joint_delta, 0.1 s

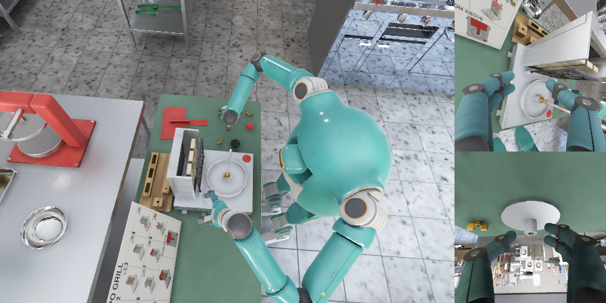R joints 35 73 -57 117 44 -108 69, 277 -477 47, -17 -66 -73, 97 -24 -1, 45, tips 0 -32 145, 12 31 146, -12 31 146. L joints 56 52 -31 118 -108 74 -26, 484 84 258, 33 -55 -77, -8 -83 55, 51, tips 0 34 146, 12 -33 147, -12 -33 147. Torso joints 468. Base. Camera 508 355 1174, -13 -46 -88, -98 18 5

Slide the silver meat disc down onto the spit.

R484506495473484538484487t500503500i500497500m500498500 L500500500499500500500499t500500500i500499500m500500500 B500500500
